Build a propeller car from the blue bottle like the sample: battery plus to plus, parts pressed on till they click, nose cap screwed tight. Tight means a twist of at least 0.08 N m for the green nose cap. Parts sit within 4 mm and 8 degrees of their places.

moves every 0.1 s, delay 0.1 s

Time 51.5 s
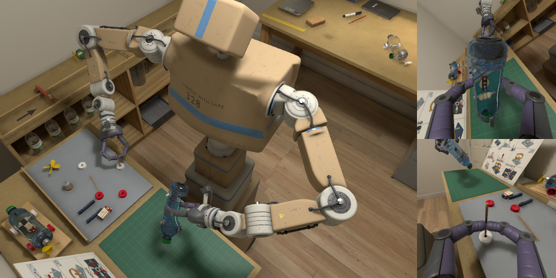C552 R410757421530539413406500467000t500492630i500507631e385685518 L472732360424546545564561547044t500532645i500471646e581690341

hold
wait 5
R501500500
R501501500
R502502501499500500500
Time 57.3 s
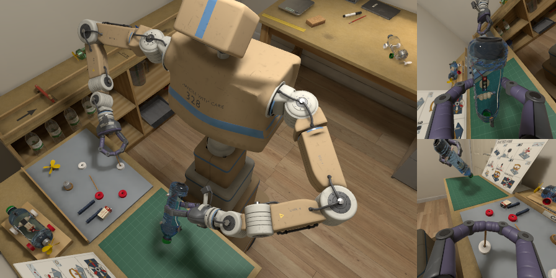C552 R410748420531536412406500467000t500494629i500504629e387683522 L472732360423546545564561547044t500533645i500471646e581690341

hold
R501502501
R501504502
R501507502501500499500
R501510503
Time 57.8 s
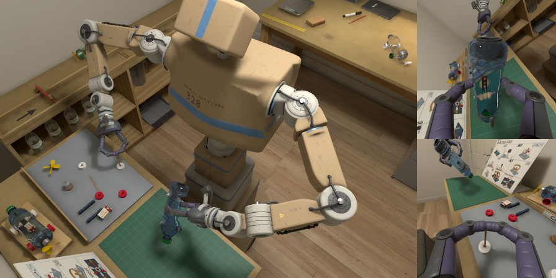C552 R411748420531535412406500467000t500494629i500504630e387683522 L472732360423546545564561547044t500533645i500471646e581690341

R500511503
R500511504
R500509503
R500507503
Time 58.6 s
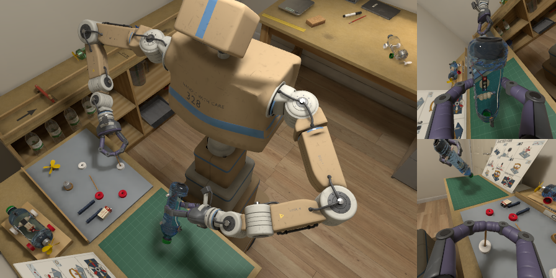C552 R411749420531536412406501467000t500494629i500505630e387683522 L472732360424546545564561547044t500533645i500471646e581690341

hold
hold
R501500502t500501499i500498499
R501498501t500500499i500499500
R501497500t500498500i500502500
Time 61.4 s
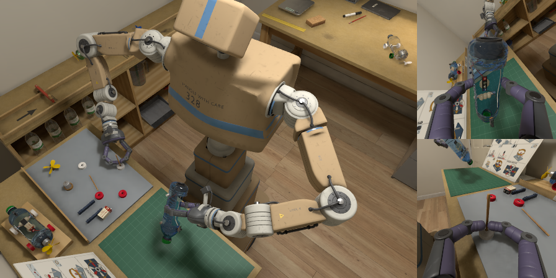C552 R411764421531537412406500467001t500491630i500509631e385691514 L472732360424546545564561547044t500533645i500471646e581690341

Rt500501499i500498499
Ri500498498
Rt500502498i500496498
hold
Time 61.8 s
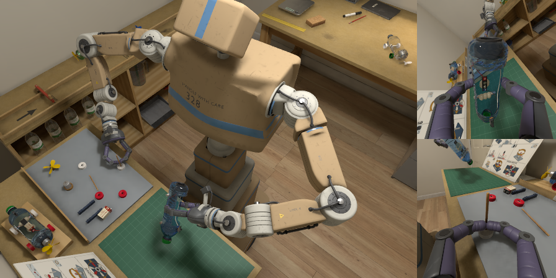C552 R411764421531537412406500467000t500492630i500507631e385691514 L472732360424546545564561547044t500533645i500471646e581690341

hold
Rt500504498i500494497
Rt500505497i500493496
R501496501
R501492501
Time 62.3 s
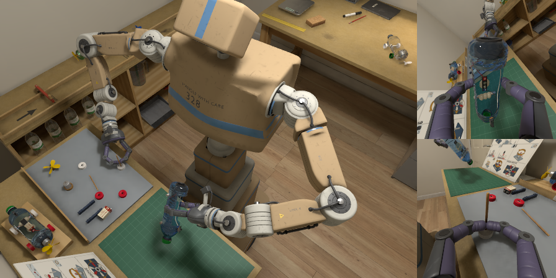C552 R411764421531537412406500467000t500492631i500507631e385691514 L472732360424546545564561547044t500533645i500471646e581690341

R501488500
R501486500
R501487500
R501489500
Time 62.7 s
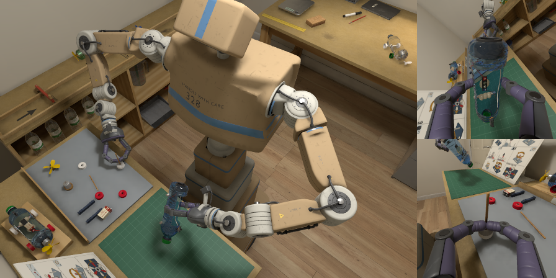C552 R411761421531537412406500467000t500492631i500507631e385689516 L472732360424546545564561547044t500533645i500471646e581690341

hold
hold
hold
hold
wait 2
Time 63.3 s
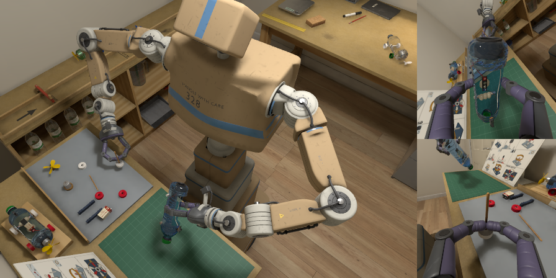C552 R410758421531537412406500467000t500492631i500507631e385687518 L472732360424546545564561547044t500533645i500471646e581690341

hold
R502487500
R502476499499500502500
R505468492496497506500
R510466482492493512500
R516469469486488520500
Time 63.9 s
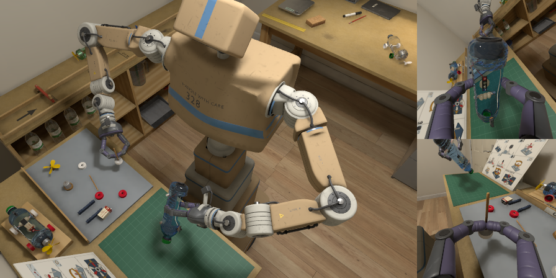C552 R411751420531536412406496466000t500492631i500507631e386684521 L472732360424546545564561547044t500533645i500471646e581690341

R520474460482485527500e489507468
R523477453478484531500e487510457
R524477450475485533500
R526477449474486534500
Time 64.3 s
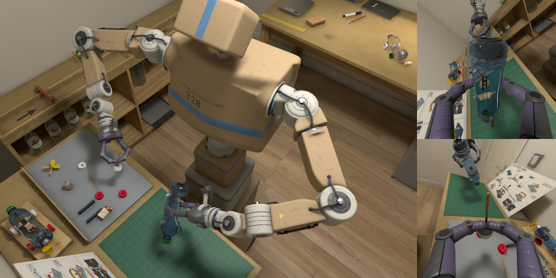C552 R418740404537528411422456454000t500492631i500507631e383686511 L472732360424546545564561547044t500533645i500471646e581690341

R526477449473487535500
R526479449472489535500
R526482448471490535500e505512443
R526485447469491536500e510512440
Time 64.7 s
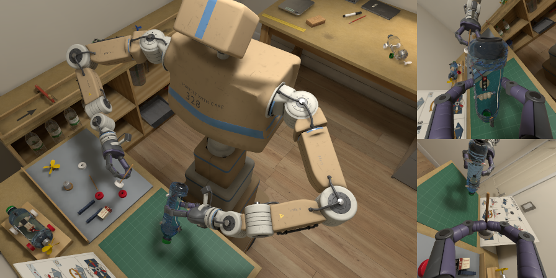C552 R428731382544514411464412468000t500492631i500507631e380691490 L472732360424546545564561547044t500533645i500471646e581690341

R526488447469493536500e516512440
R526489447468496535500e522514442
R527489446467497535500
R525491450469498533500
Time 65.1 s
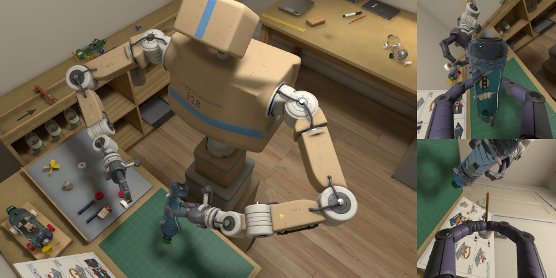C552 R438725360550500413515401509000t500492631i500507631e386696466 L472732360423546545564561547044t500533645i500471646e581690341

R524493455472499530500
R523497467479501521500
R522503478486501513500
R518507490494501506500
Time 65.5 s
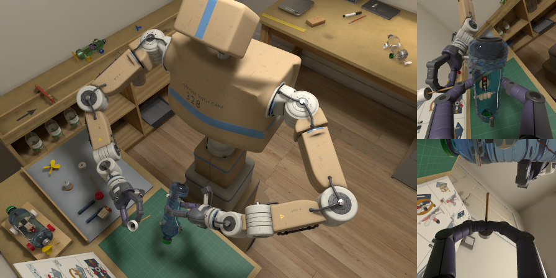C552 R448722341554489417551426544000t500492631i500507631e399702447 L472732360423546545564561547044t500533645i500471646e581690341

R513507496
R507504500
R502501501500501500500
R500499502
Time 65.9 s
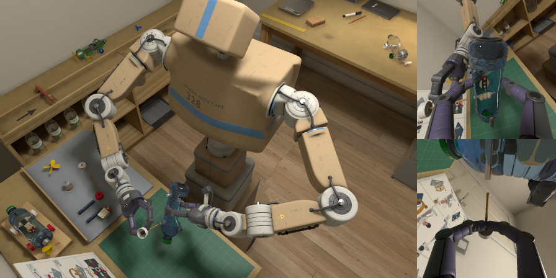C552 R454725337555487417555431547000t500492631i500507631e404706443 L472732360423546545564561547044t500533645i500471646e581690341

hold
hold
Ri500492495
hold
hold
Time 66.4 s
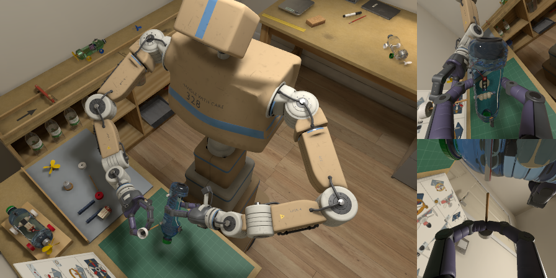C552 R454725337554487417555431547000t500492631i500507631e404706443 L472732360423546545564561547044t500533645i500471646e581690341

hold
hold
R499498503
hold
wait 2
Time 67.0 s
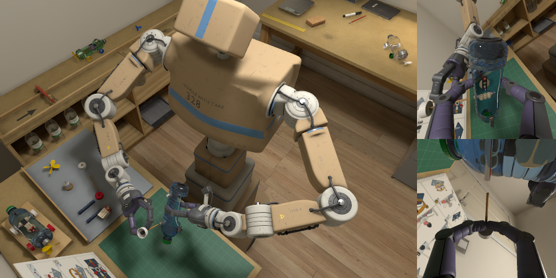C552 R454725338554487417555431547000t500492631i500507631e404706444 L472732360423546545564561547044t500533645i500471646e581690341

R500501504
R501503505
R501504506
R502503506500501499500
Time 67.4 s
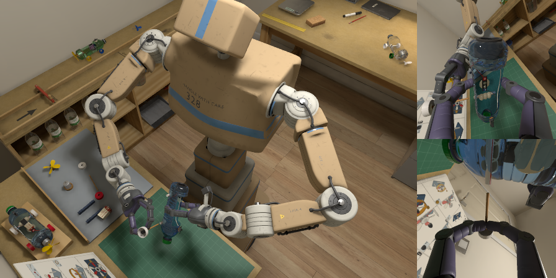C552 R454726339554487417555431547000t500492631i500507631e404706444 L472732360423546545564561547044t500533645i500471646e581690341

R501502505
hold
R499498502499500500500
hold
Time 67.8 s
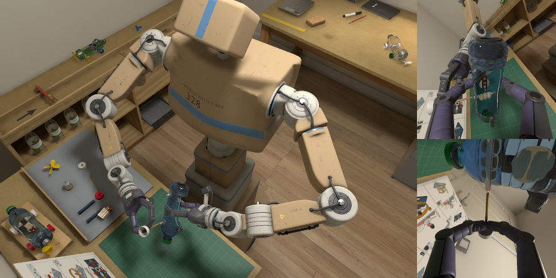C552 R454728340553487416555431546000t500492631i500507631e404707445 L472732360423546545564561547044t500533645i500471646e581690341

hold
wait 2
R501499500
R502499499501500500500
hold
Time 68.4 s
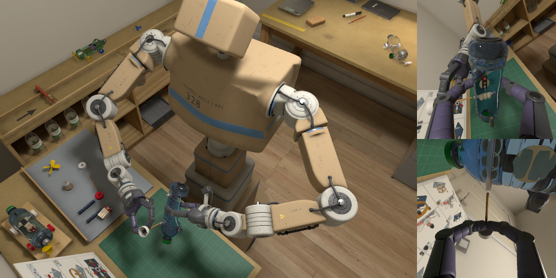C552 R454728340553486417555431547000t500492631i500507631e404708445 L472732360423546545564561547044t500533645i500471646e581690341

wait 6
R500499502
R501500503
R502501504e502500497
R502501505
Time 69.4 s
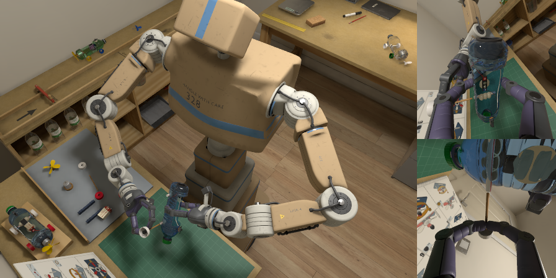C552 R455728339553487416555430546000t500492631i500507631e404707444 L472732360423546545564561547044t500533645i500471646e581690341

R502502506
R503504507
R504506508
R505507509
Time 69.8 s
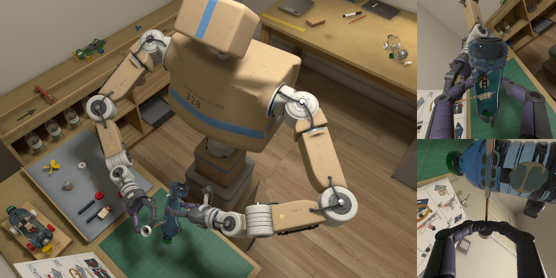C552 R456730341553487416555430546000t500492631i500507631e404708445 L472732360423546545564561547044t500533645i500471646e581690341

R505508510
R505509510
R504507508
R503504506499499500500
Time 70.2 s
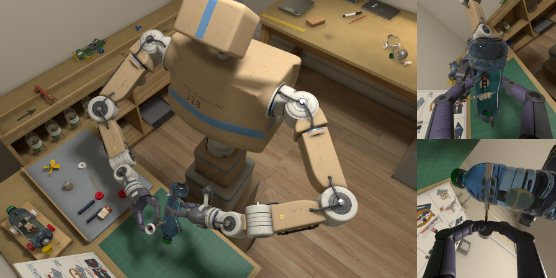C552 R458733344553487416555430546000t500492631i500507631e405710446 L472732360423546545564561547044t500533645i500471646e581690341

R502501504
R501500503
hold
hold
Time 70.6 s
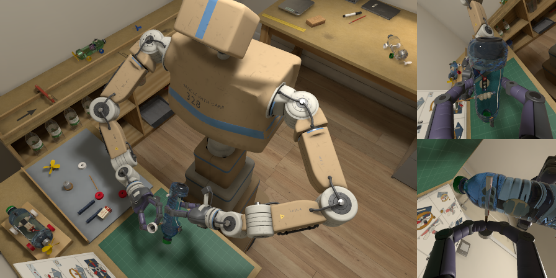C552 R459735345554487417555431547000t500492631i500507631e405712446 L472732360423546545564561547044t500533645i500471646e581690341

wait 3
Rt500502499i500496498
Rt500499500i500499500
Rt500498500i500502500
Rt500495500i500505500
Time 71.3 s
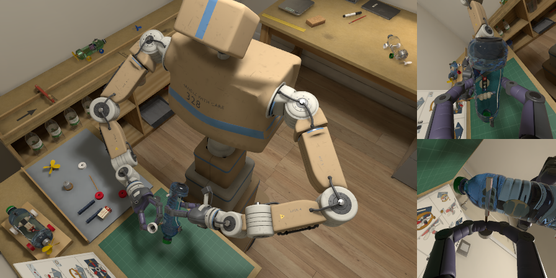C552 R459735345554487417555431547000t500491631i500506631e405712446 L472732360423546545564561547044t500533645i500471646e581690341

Rt500493500i500509500
hold
Ri500505499
Rt500499499i500502499
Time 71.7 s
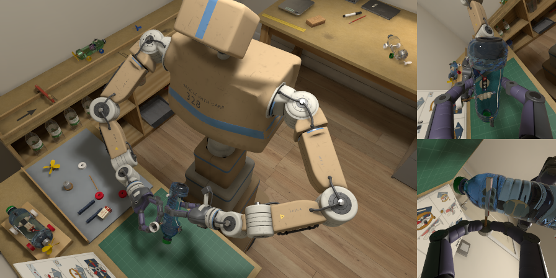C552 R459735345554487417555431547012t500485631i500513631e405712446 L472732360423546545564561547044t500533645i500471646e581690341

hold
hold
hold
hold
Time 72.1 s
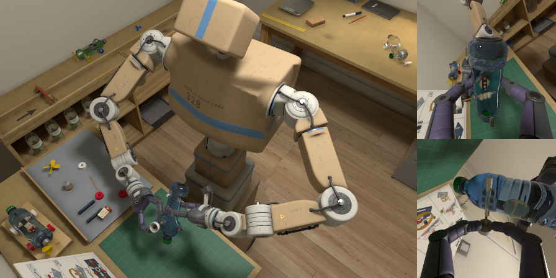C552 R459735345554487417555431547015t500484630i500515630e405712446 L472732360423546545564561547044t500533645i500471646e581690341

R496499507t500499500i500501500
R492500514
R486501522500501501500
R480502527501500503500
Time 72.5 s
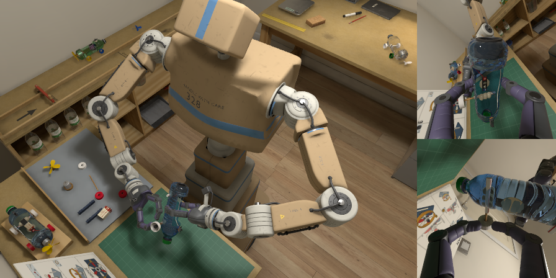C552 R457736349554487417555431547016t500483630i500516630e404711448 L472732360423546545564561547044t500533645i500471646e581690341

R470504532504500510500e469475522
R461505536507499517500e463463529
R457505536510499522500e463456534
R457505534511498524500e469456537
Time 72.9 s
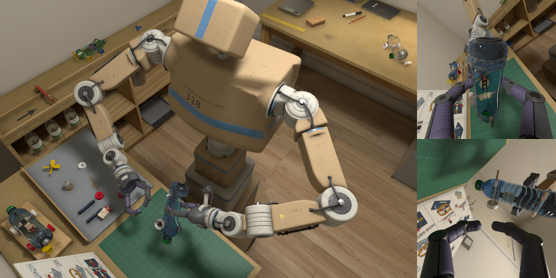C552 R444738362554502416566437541016t500483630i500516630e392702458 L472732360423546545564561547044t500533645i500471646e581690341

R453506535512496527500e474457540
R453506535513494528500e481457537
R455507533513493527500e488463529
R458508531513493525500e493469523
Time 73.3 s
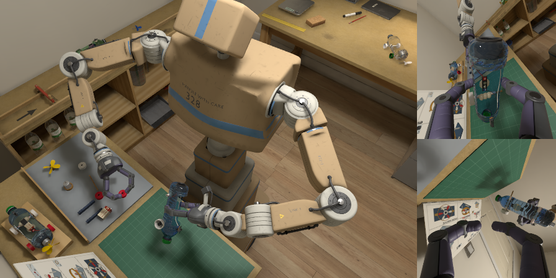C552 R425742376551536422584459536016t500483630i500516630e381685475 L472732360423546545564561547044t500533645i500471646e581690341

R460510528512492523500e496479514
R462512527512492521500
R464514525512492519500e500487502
R466513524511491518500
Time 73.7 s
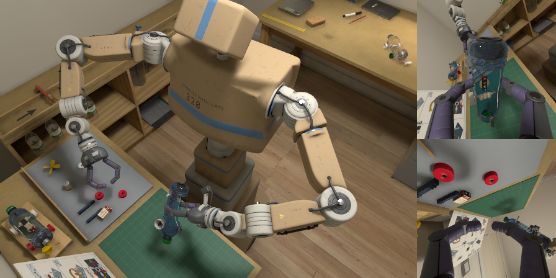C552 R409748388544562435589479540016t500483630i500516630e379676483 L472732360424546545564561547044t500533645i500471646e581691341

R466515524512490518500
R466516524512490518500e502491489
R466515524513490518500e502493487
R469514523512491516500e502493486
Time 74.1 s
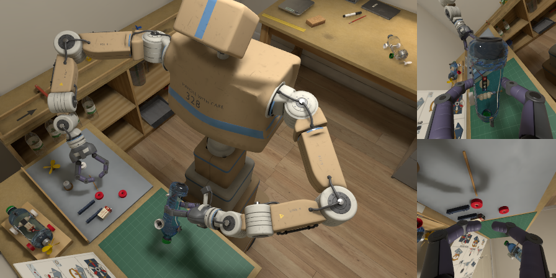C552 R397754397536579449587492548016t500483630i500516630e379671483 L472732360423546545564561547044t500533645i500471646e581690341

R473511520511491514500e502496485
R479509516509493511500e503498485
R488505510506495506500
R496500503502498503500
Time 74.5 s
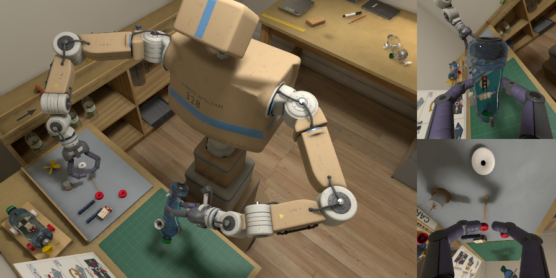C552 R385760407524591467581500559016t500483630i500516630e380669479 L472732360423546545564561547044t500533645i500471646e581690341

R500499501
hold
hold
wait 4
R502499500
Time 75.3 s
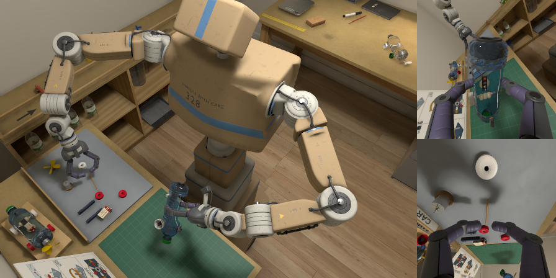C552 R384760407523592468580500560016t500483630i500516630e380669478 L472732360423546545564561547044t500533645i500471646e581690341

hold
R502499500
hold
hold
R502504499
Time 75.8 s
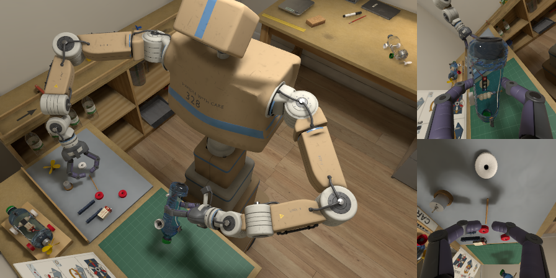C552 R384761406523592468580500560016t500483630i500516630e380669478 L472732360423546545564561547044t500533645i500471646e581690341

R504509498500501500500
R505514497
R505516496501501500500
R505515496
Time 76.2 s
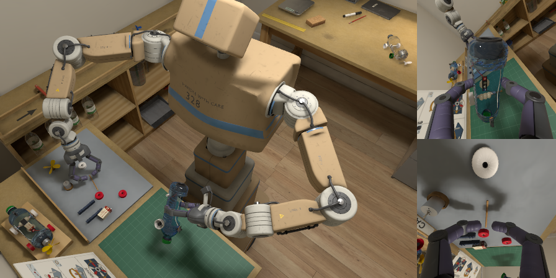C552 R385765405523592468581500559016t500483630i500516630e380671476 L472732360423546545564561547044t500533645i500471646e581690341

R505513496
R504509498
R503506498
hold
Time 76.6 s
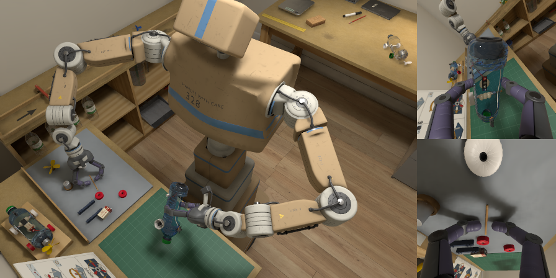C552 R387771404523592469581499558016t500483630i500516630e381675472 L472732360424546545564561547044t500533645i500471646e581690341

R501500500
Rt500500501
Ri500500501
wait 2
Rt500504501i500495501
hold
Ri500495500
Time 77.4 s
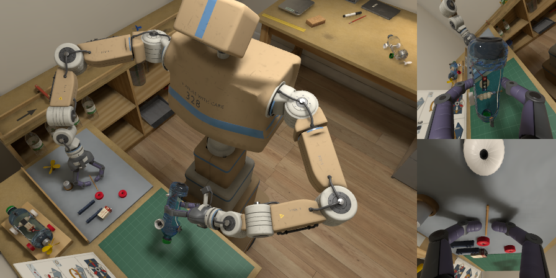C552 R387771403523592468581500558014t500485630i500515630e381675472 L472732360423546545564561547044t500533645i500471646e581690341

Rt500503500i500495500
Rt500503500i500495500
Ri500495500
Rt500503500i500495500
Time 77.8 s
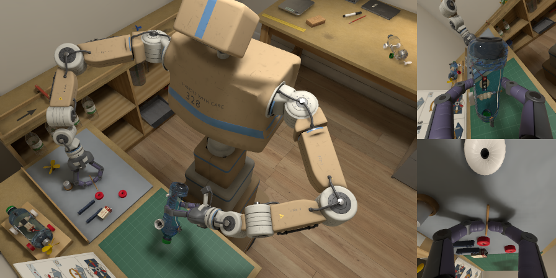C552 R387771403523592468581500558003t500490629i500509630e381675472 L472732360423546545564561547044t500533645i500471646e581690341

Rt500503501
Rt500499500i500499500
Rt500500499i500497498
Rt500501498i500495497
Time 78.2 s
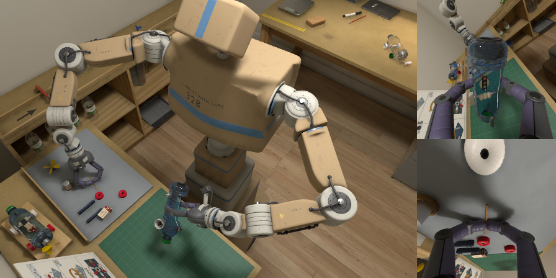C552 R387771403523592468581500558000t500491630i500506631e381675472 L472732360423546545564561547044t500533645i500471646e581690341

Rt500502499
hold
hold
R501495502
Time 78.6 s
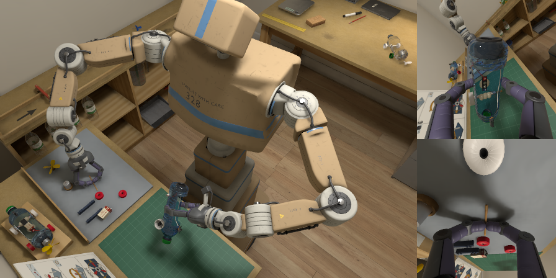C552 R387771403523592469581500558000t500491629i500506630e381675472 L472732360423546545564561547044t500533645i500471646e581690341

R501490502
R501480501500501500500i500496498
R502471500500503499500t500502499i500498499
R505467499501511494500
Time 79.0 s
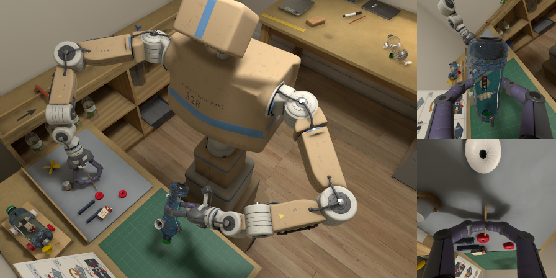C552 R387769403523592469581500558000t500490630i500506630e381673473 L472732360424546545564561547044t500533645i500471646e581690341

R509468497502522487500
R514472495504534479500
R519476494506542472500e497504514
R520479494508545469500
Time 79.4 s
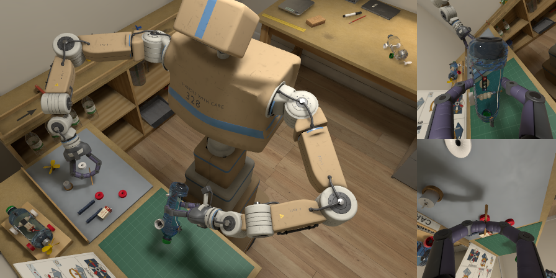C552 R390755402528589463593484533000t500491629i500506630e380670479 L472732360423546545564561547044t500533645i500471646e581690341

R519480494509544468500
R518480494511541468500i500497498
R518481494512539466500i500496498
R519485494513538465500t500503499
